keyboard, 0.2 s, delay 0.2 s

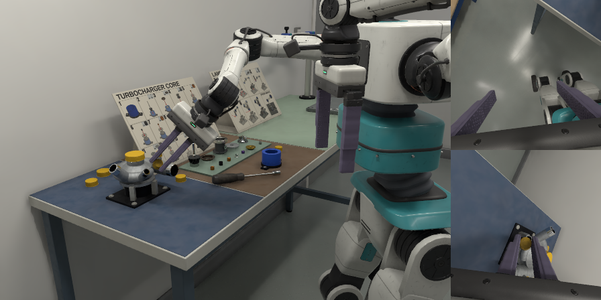R -185 366 993, -68 72 9, -70 -69 18, 23. L 197 252 714, 0 100 0, -8 0 100, 128. Base. Camera 502, -1 32 95, 100 3 0

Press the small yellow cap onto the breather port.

R> a2 f1 q1 x23
